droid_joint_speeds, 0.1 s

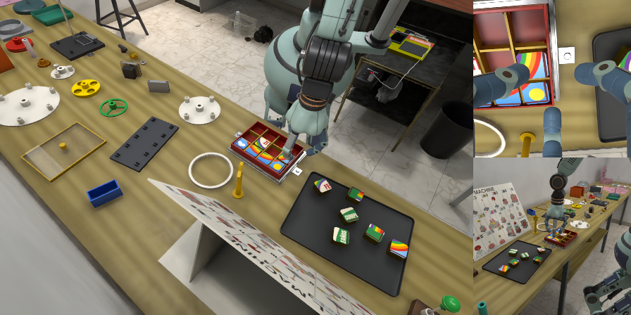R joints 10 19 122 4 29 -36, 371 -73 82, 0 0 -100, 93 38 0, 45, tips 0 -30 146, 27 15 146, -27 16 146. Torso joints 222. Base. Camera 850 -203 609, -63 -3 -78, -10 99 4

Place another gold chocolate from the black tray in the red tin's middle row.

[-0.44, 0.18, -0.41, -0.17, 0.21, 1.17, 0.68, 0.000, 0.000, 0.000, 0.000, 0.000, 0.000, 0.000, 0.000, 0.000, 0.000, 0.000, 0.000, 0.00]
